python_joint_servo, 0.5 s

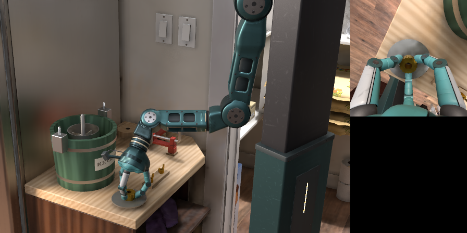R joints -45 -1 89 43 -67 100, 276 302 31, 9 15 -99, 38 -92 -10, 32, tips 0 -24 152, 20 11 152, -22 13 151. Torso joints 785. Base. Camera -929 1229 941, 67 -63 -39, -67 -74 2
arm.servo_j([-0.786, -0.023, 1.552, 0.747, -1.161, 1.740])
arm.gripper.move(0.032)
arm.move_thumb(0.000, -0.024, 0.152)
arm.move_index(0.020, 0.011, 0.152)
arm.move_middle(-0.022, 0.013, 0.151)
torso.move(0.785)
base.move(0.000, 0.000, 0.000)

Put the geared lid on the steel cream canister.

arm.servo_j([-0.782, -0.049, 1.751, 0.714, -1.273, 1.841])
arm.gripper.move(0.017)
arm.move_thumb(0.000, -0.009, 0.146)
arm.move_index(0.001, 0.000, 0.142)
arm.move_middle(-0.005, 0.002, 0.143)
